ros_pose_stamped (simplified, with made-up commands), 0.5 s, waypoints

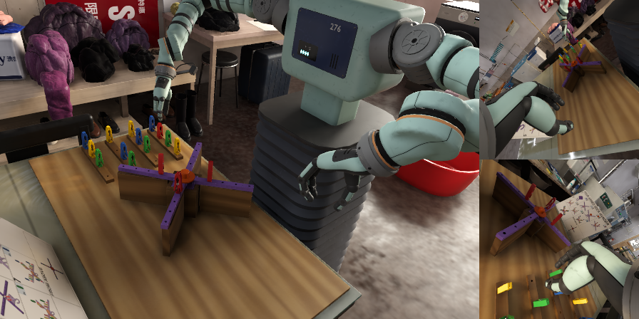R 357 -322 178, 1 0 -100, 78 63 1, 15, tips 13 20 105, 13 58 106, 6 36 63. L 416 336 341, 0 -1 -100, -34 94 -1, 31, tips 12 -18 104, 18 -61 105, 4 -62 105. Base. Camera 831 577 703, -56 -62 -55, -78 62 9
right_pose: {position: {x: 0.3572, y: -0.3218, z: 0.1785}, orientation: {x: 0.433, y: 0.902, z: 0.004, w: 0.002}}
right_gripper: {position: 0.0150}
right_thumb: {thumb_x: 0.0126, thumb_y: 0.0197, thumb_z: 0.1047}
right_index: {index_x: 0.0128, index_y: 0.0585, index_z: 0.1056}
right_middle: {middle_x: 0.0057, middle_y: 0.0361, middle_z: 0.0626}
left_pose: {position: {x: 0.4165, y: 0.3359, z: 0.3409}, orientation: {x: 0.172, y: -0.985, z: 0.003, w: 0.003}}
left_gripper: {position: 0.0308}
left_thumb: {thumb_x: 0.0121, thumb_y: -0.0177, thumb_z: 0.1044}
left_index: {index_x: 0.0181, index_y: -0.0608, index_z: 0.1051}
left_middle: {middle_x: 0.0036, middle_y: -0.0616, middle_z: 0.1050}
base: {forward: 0.0000, left: 0.0000, turn_left: 0.000}

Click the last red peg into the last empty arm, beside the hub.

right_pose: {position: {x: 0.3197, y: -0.4171, z: 0.1293}, orientation: {x: 0.669, y: 0.743, z: 0.001, w: 0.001}}
right_gripper: {position: 0.0149}
right_thumb: {thumb_x: 0.0125, thumb_y: 0.0199, thumb_z: 0.1047}
right_index: {index_x: 0.0127, index_y: 0.0584, index_z: 0.1056}
right_middle: {middle_x: 0.0057, middle_y: 0.0362, middle_z: 0.0627}
left_pose: {position: {x: 0.4166, y: 0.3360, z: 0.3408}, orientation: {x: 0.172, y: -0.985, z: 0.003, w: 0.003}}
left_thumb: {thumb_x: 0.0122, thumb_y: -0.0175, thumb_z: 0.1045}
left_index: {index_x: 0.0181, index_y: -0.0601, index_z: 0.1051}
left_middle: {middle_x: 0.0036, middle_y: -0.0617, middle_z: 0.1050}
